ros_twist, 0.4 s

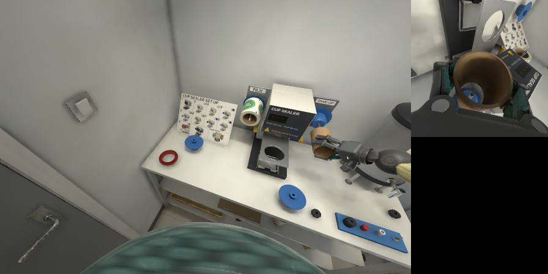R 643 -506 293, 72 44 -53, 18 62 77, 80. Base. Camera 131 4 841, 70 5 -72, 7 -100 0

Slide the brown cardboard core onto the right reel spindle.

twist: {linear: {x: 0.124, y: -0.037, z: 0.001}, angular: {x: 0.00, y: 0.00, z: 0.00}}
gripper: {position: 0.079}
cmd_vel: {linear: {x: 0.000, y: 0.000}, angular: {z: 0.000}}
